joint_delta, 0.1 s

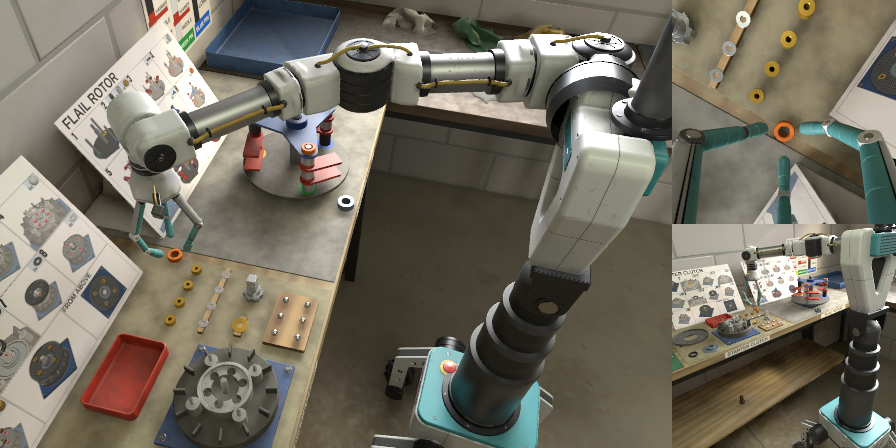R joints 91 -14 -97 37 93 -84 44, 710 135 845, 0 0 -100, 99 12 0, 45, tips 0 -29 199, 25 14 199, -25 15 200. Torso joints 305. Base. Camera 234 673 1624, 18 -66 -73, -95 -31 5

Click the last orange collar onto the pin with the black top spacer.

R479491496480488514491501t500500499i500500500m500500500 B500500500
